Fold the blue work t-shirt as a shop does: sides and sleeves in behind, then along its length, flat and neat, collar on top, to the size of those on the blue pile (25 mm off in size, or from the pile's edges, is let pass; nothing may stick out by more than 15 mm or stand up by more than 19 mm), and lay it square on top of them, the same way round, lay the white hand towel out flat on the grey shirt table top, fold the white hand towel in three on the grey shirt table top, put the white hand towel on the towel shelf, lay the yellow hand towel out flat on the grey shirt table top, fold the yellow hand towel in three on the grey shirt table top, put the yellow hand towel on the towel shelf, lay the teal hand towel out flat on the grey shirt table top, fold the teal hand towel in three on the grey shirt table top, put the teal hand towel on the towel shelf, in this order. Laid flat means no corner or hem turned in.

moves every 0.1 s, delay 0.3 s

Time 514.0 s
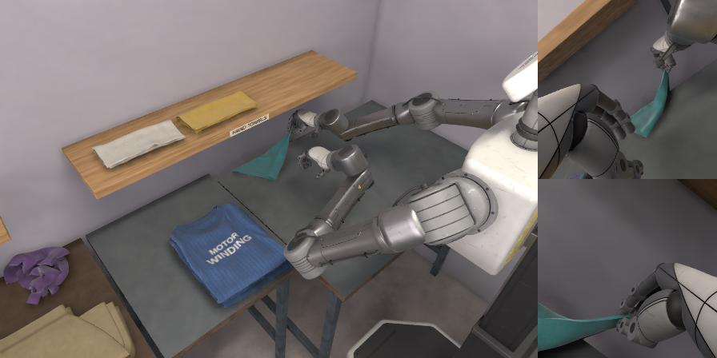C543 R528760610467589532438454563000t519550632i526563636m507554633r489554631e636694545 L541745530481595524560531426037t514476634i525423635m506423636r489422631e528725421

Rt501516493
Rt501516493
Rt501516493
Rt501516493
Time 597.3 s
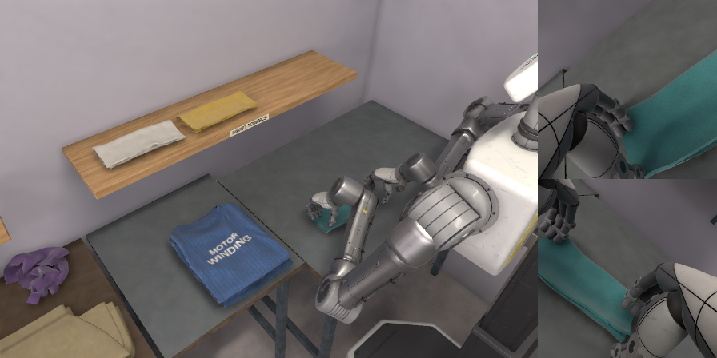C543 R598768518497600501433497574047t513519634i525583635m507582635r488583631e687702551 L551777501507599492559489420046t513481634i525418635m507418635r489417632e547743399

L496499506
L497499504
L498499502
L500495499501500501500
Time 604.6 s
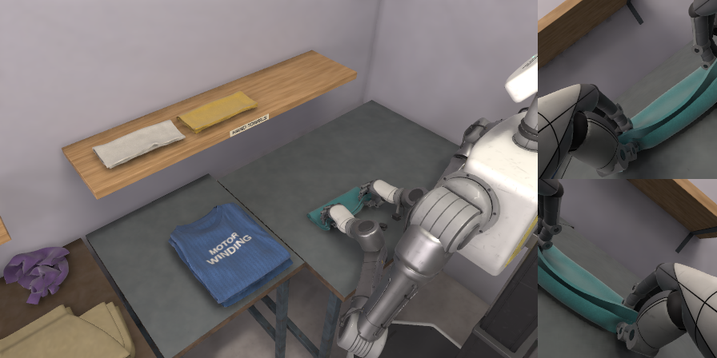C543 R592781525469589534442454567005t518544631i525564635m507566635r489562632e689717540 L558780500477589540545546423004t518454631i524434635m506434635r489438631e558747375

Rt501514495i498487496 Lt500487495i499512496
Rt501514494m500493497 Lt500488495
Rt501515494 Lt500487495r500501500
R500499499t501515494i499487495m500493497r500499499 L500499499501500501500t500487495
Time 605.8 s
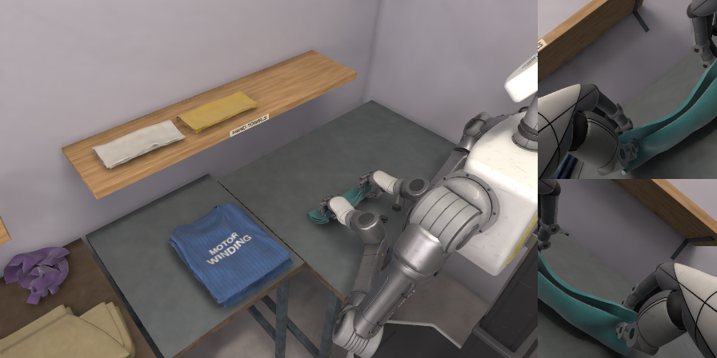C543 R590770528467588535442452566004t518545632i525563636m507566636r489559631e688712544 L556770502476588542544548424004t518454631i524434635m506434635r489439631e556746377

R491465511504498503500t501516494e498482512 L494466506504499503500t501487495i499513496
R490463512504498504500t501516494e498481512 L493466505505500503500t501487495
R490461512504498504500t501516493r500499500e499480512 L493465506505500503500t501487495r500501500
R491462511504498504500t501516493m499491496e499480511 L492465508504499503500t501487494i499514495
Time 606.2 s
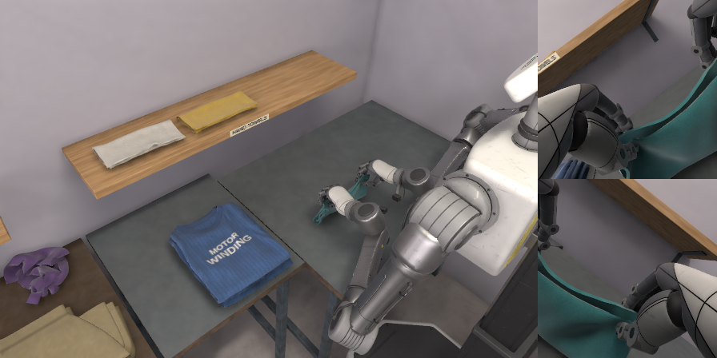C543 R586757532463585538442447562004t518545632i525564636m507566636r489558631e688706548 L554758505472585546543553427004t518453631i524434636m507434636r489439631e553745380

R490462512503498503500t501516493e498479511 L490463509504499502500t501487494
R489463514503499503500t501516493e496479511 L489462510503500502500t501487494
R489464513t501516493e495480510 L489463511503500502500t501486494i498513495
R489463513502500502500t501516493e495479509 L489464512503500502500t501486495
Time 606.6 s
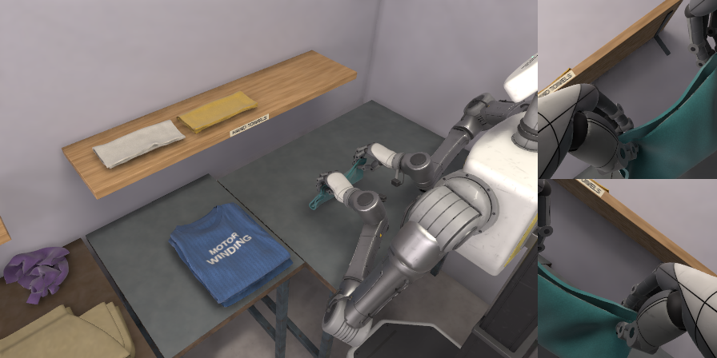C543 R582742537458581541443441558004t518545632i525564636m506566636r489558632e687697553 L550743509469581550542559431003t518454631i525434636m507434636r489440631e550744385

R490463513502500502500t501516494e496479508 L489464513503500502500t501486495
R491463513503500503500t501516494e497479508 L489463514502500502500t501486495
R491463512503500503500t501516493e496479508 L489463514502500502500t501487494m499509496
R489461513t501516493i497485494e495477508 L489463514503500502500t501487494i498514495
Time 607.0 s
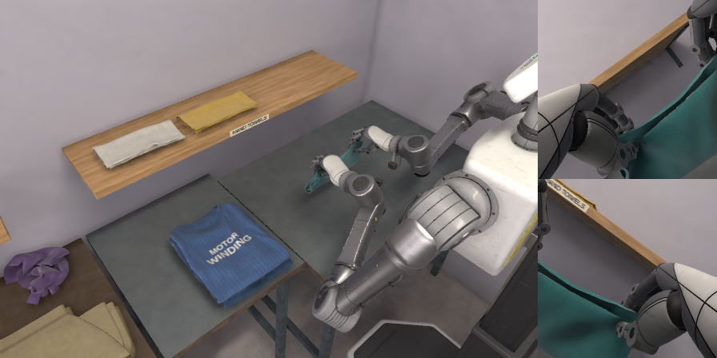C543 R577727544455579543445438556004t518545632i525564636m506566636r489558632e686689557 L545728514468578554540563433003t518453631i525434636m507433636r489440631e544741394

R489461512502500502500t501516493e494478507 L489463514503500502500t501487494
R489462511503500502500t501516493e494479506 L489462514503500502500t501486494e485484528
R490465511503500502500t501516493e495480505 L490461512503500501500t501486494e485483526
R490464512502500503500t501516493e496478505 L490460510503500501500t501486494e486482525
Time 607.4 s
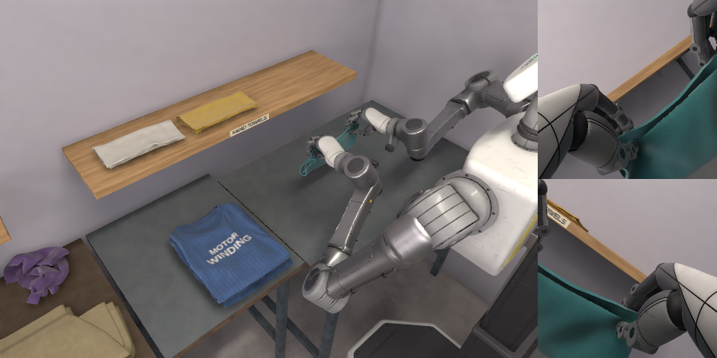C543 R572711549453576545447435554004t518545632i525564636m506566636r489558632e684680560 L541714521466575556539566435003t518453631i525434636m506434636r489440631e538737406

R491464510t501515494 L490460509t501486494e486482526
R492461509501500501500t501515494 L490459510501499501500t501486494e486480527
R493460508t501515494 L491460509501499501500t501486494e487478527
R493460508501501501500t501516494 L493461508501500501500t501486494
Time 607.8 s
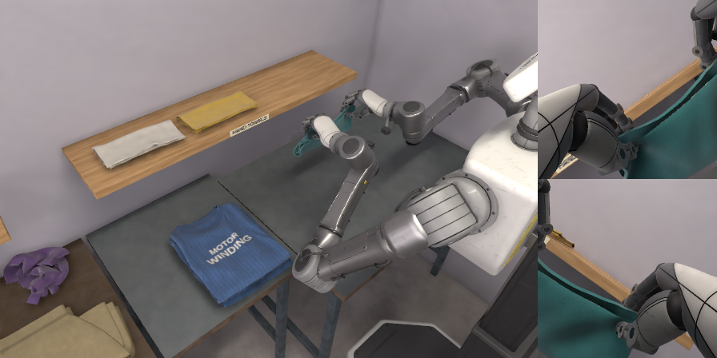C543 R568697555451574547448432552004t518545632i525564636m506566636r489558632e683671562 L536698526465573558538568437003t518453631i525434636m506434636r489440631e532730416

R492461507501500501500t501516494 L493460507502500501500t501486494
R491461508501500501500t501516493 L492459506t501486494
R493461508502500501500t501515493 L492461505501500501500t501487494
R495463508t501515493e499476501 L494463505501500501500t501487494e488475520
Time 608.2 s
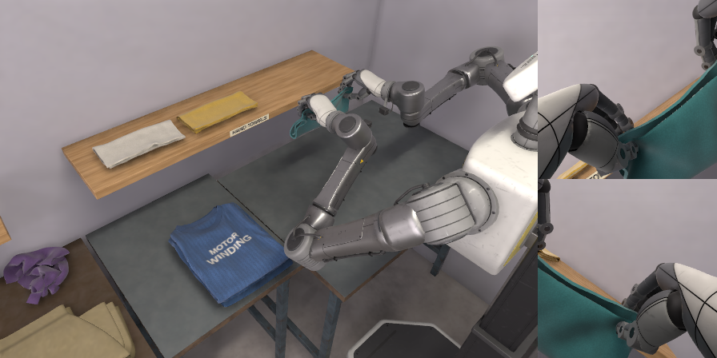C543 R565681559451573547449432552004t518546632i525564636m506566636r489558632e681661564 L533682530464572559537569438003t518453631i525434636m506434636r489440631e527721427

R497467506501500501500t501515494e499478500 L496468505t501487495e492485512
R496471504t501516494e498483500 L497471504t501486495e493480516
R496477503t501516494e497489500 L498477503t501486495
R496481502501500501500t501516494e497491500 L497482502501500501500t501486494
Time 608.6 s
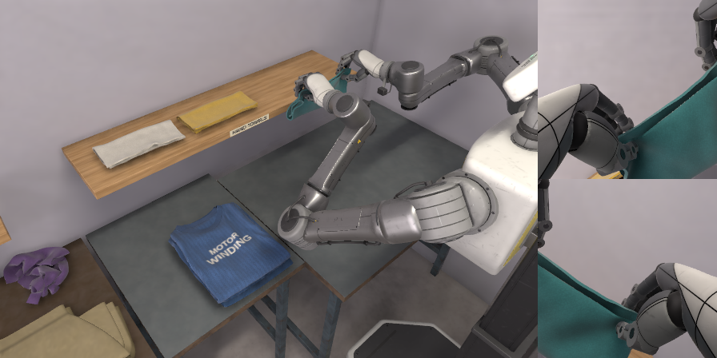C543 R562667562450572548449430551004t518545632i525564636m506566636r489558632e681651564 L530667533464571560537570439003t518453631i525434636m506434636r489440631e524712436

R497486501t501515493 L498488501t501487494
R498491500t501515493 L499492500t501487494
Rt501515493 Lt501487494
Rt501516494 Lt501487495
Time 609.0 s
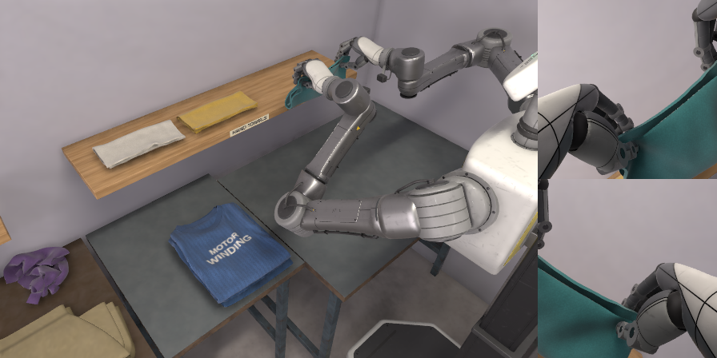C543 R561659564449571549450430551004t518545632i525564636m506566636r489558632e680647564 L529660535463571560536571439003t518453631i525434636m506434636r489440631e522706440

Rt501516494 Lt501486495
Rt501516494 Lt501486495
Rt501516494 Lt501487494
Rt501516494 Lt501487494r500501500
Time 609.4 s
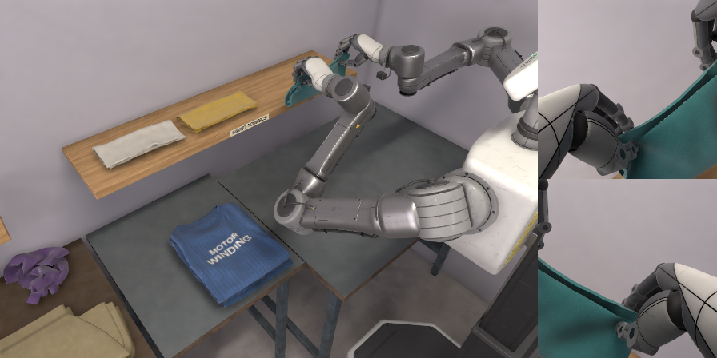C543 R560658564449571549450430550004t518545632i525564636m506566636r489558632e680646564 L529659535463571560536571439003t518453631i525434636m506434636r489440631e522706440

Rt501515494 L500499498t501487494
Rt501515493 Lt501486494
Rt501515493 Lt501486495
R501498498t501515493 Lt501486495
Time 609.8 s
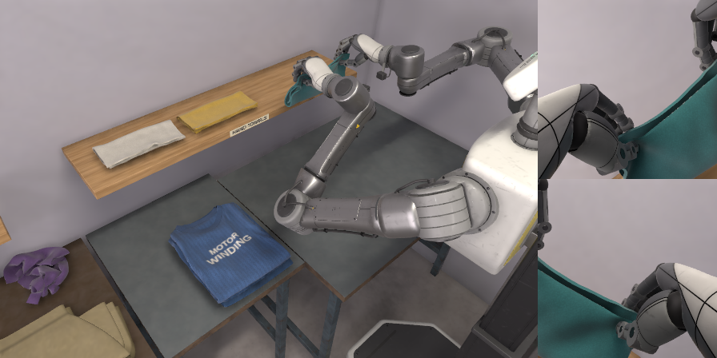C543 R560658564449571549450430550004t518545632i525564636m506566636r489558632e680646564 L529659535463571560536571439003t518453631i525434636m506434636r489441631e522706440

Rt501516494 Lt501486494
Rt501516494 Lt501487494
R500499498t501516494 Lt501487494
Rt501516494 L500499498t501487494
Rt501515494 L499498498t501486494
R499499499t501515493 L497498500t501486495
R497498501t501515493 L495497502t501486495
R495498504t501515494 L493497505t501486494
R493499506t501516494 L492497507t501487494
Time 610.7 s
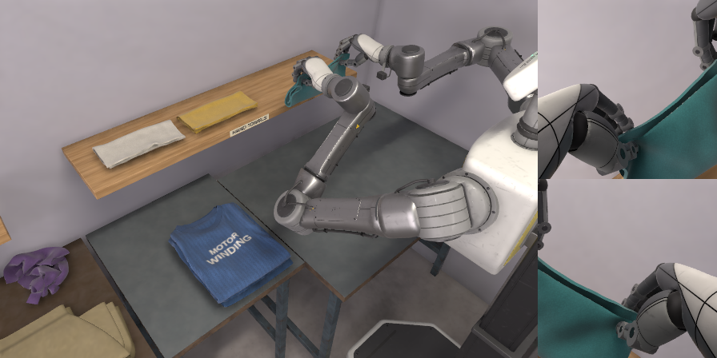C543 R560658564449571549450430550004t518545632i525564636m506566636r489558632e680646564 L528659535463571560536571439003t518453631i525434636m506434636r489441631e521706440

R491499508t501516494 L490498510t501487494
R489499511t501516494 L488499512t501487494
R488499514t501515494 L486499515t501486494
R487500516t501515493e492501500 L485499516t501486494
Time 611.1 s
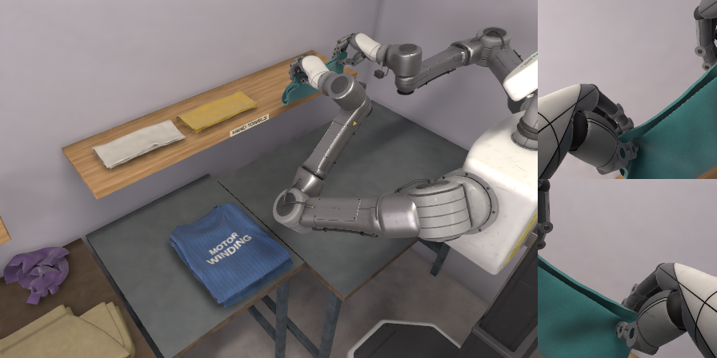C543 R558658566449571549450430551004t518545632i525564636m506566636r489558632e678647564 L525658538463571560536571439003t518453631i525434636m506434636r489441631e521704441

R486499517t501515493 L484499518t501486495
R485498517t501515494 L484499519t501486494
R485498517t501516494 L484499519t501486494
R484499517t501516494 L484498518t501486494
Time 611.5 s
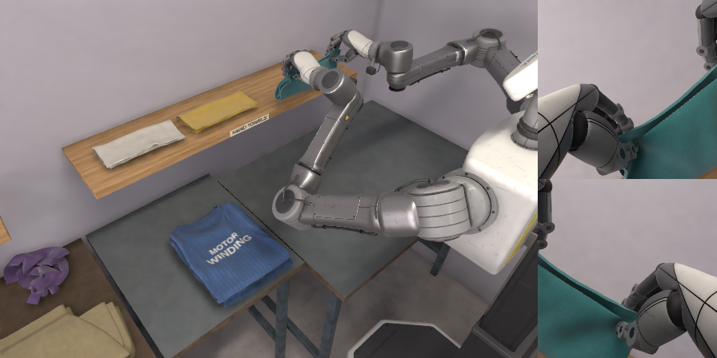C543 R552658573449571549450430551004t518545632i525564636m506566636r489558632e675647564 L519658545463571560536570439003t518453631i525434636m506434636r489441631e520702442

R484499518t501516494e487502499 L484498518t501487494e497491507
R484499519t501516494e486501499 L485499518t501487494e497491507
R484498519t501515493 L485500517t501486494
R484499519t501515493 L486499517t501486495
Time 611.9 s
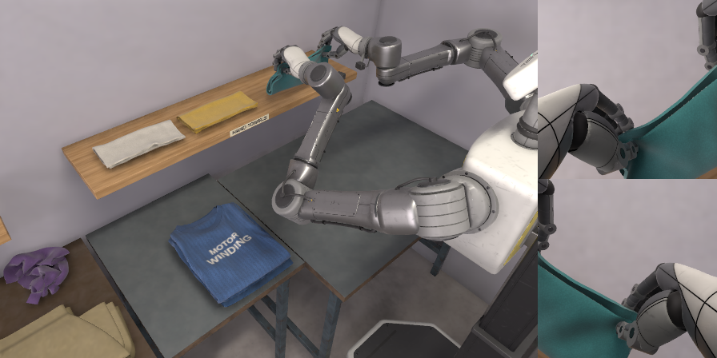C543 R546658581449571549450430551004t518545632i525564636m506566636r489558632e671648564 L513658554463571560537570439003t518453631i525434636m506434636r489441631e520699445

R485500518t501515493 L486499518t501486495
R484499518t501516494 L485499519t501486494
R484498519t501516494e483502498 L484499519t501487494
R483499519t501516494e481502497 L484498518t501487494
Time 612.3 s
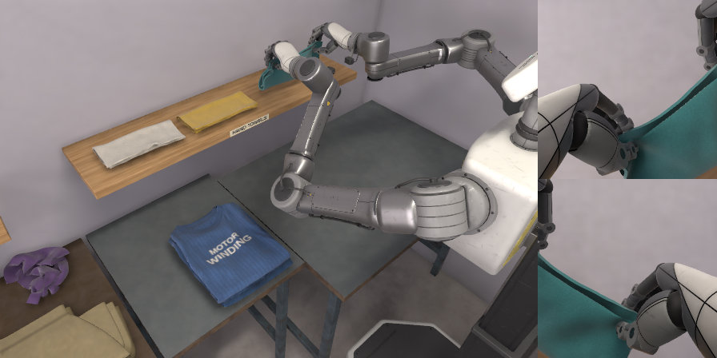C543 R539659589450571549450430551004t518545632i525564636m506566636r489558632e666649564 L506658562463571560536570439003t518453631i525434636m506434636r489441631e520695448

R483500519t501516494e481504497 L483500518t501486494
R482503519t501515494e478508496 L482502520t501486494
R481504521t501515493e476508496 L481505522t501486494
R481507523t501515493e475509494 L480506523t501486494
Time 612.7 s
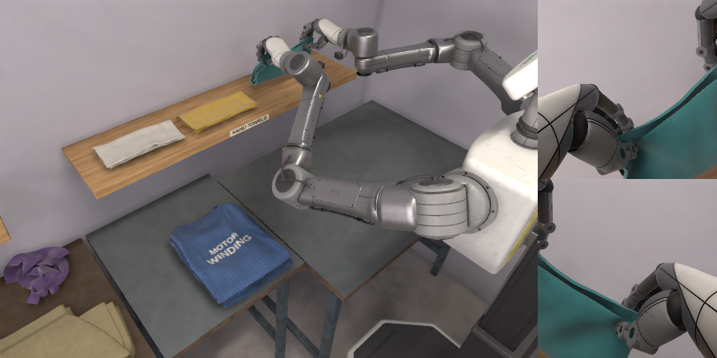C543 R532659598449571548450430551004t518545632i525564636m506566636r489558632e659649563 L500658570463571560536570439003t518453631i525434636m506434636r489441631e521691452

R483511522t501515494 L482511520t501486494
R486512518t501516494 L485511515t501486494
R492513510t501516494 L492514509t501486494
R498516501500501500500t501516494 L498516502500500500500t501486494
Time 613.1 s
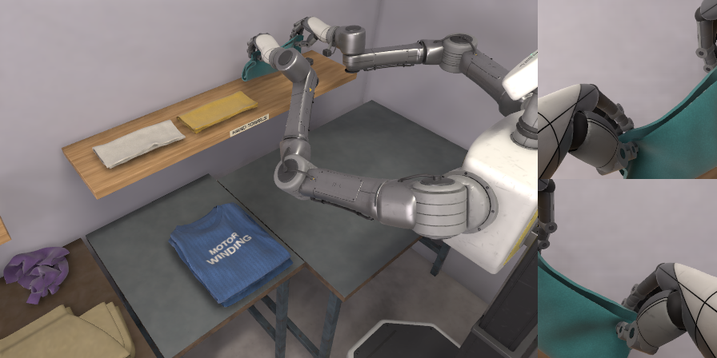C543 R524662608450571548450430551004t518545632i525564636m506566636r489558632e651652561 L491661580463571560536570439003t518453631i525434636m506434636r489441631e523686457

R503518495499500499500t501516494 L503519495499500499500t501486494
R507520491499500499500t501515493 L507521490498500499500t501486494
R510521489498500498500t501515493e506508501 L509522488498500498500t501486494
R512521487497500497500t501515493 L509520488497500498500t501486494
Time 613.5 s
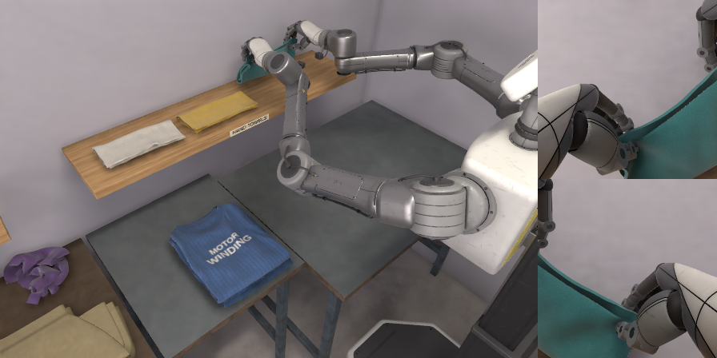C543 R521668612450572548450430551004t518545632i525564636m506566636r489558632e648657560 L488668584463571560537570439003t518453631i525434636m506434636r489441631e525689457

R513520485497500496500t501516494 L509517486496500498500t501486494
R513519483496500496500t501516494 L510517485495500497500t501486494e496509492
R513516483496500496500t501516494 L512516484495500497500t501486494e496508492
R513515482496500496500t501516494 L513514483495500497500t501486494
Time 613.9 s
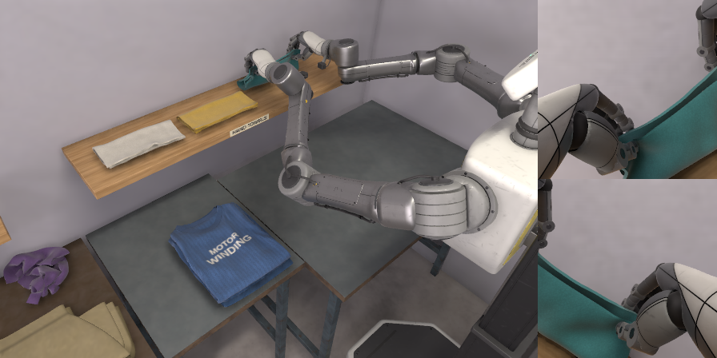C543 R525678607452575546447434553004t518545632i525564636m506566636r489558632e653659561 L492677580465574557538567436003t518453631i525434636m506434636r489441631e525695453

R513512483496500496500t501516494 L514511484495500497500t501486494
R512510483496500495500t501516493 L513510484495500496500t501486494
R511506485496500495500t501516493e504491501 L511507485495500497500t501486494
R510504487496500496500t501516493 L509507487495500497500t501486494
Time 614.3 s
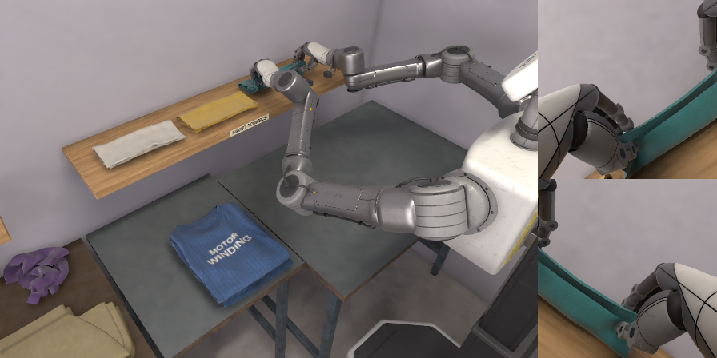C543 R530685601456580542444440557004t518545632i525564636m506566636r489558632e658660562 L497684573468579552541561432003t518453631i525434636m506434636r489441631e524699449

R508503489497500497500t501516494 L508505489496500498500t501486494
R507504491497500497500t501516494 L507504491497500498500t501486494
R504502494t501516494 L505502494498500499500t501485494
R503501496499500498500t501517493 L502501496498500499500t501485494
